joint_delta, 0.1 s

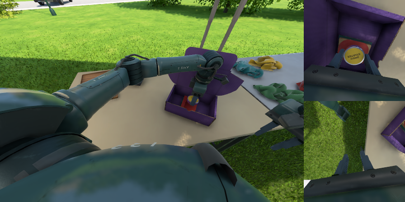R joints 100 62 -91 126 -81 94 -76, 359 -234 163, 0 0 -100, 65 76 0, 36. L joints 79 6 -79 68 -103 95 -29, 520 -8 77, 0 0 -100, -100 -1 0, 58. Torso joints 325. Base. Head 26 49. Camera 100 34 470, 59 29 -75, 44 -90 0

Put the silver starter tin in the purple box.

L479499486492486475495498 B500500500
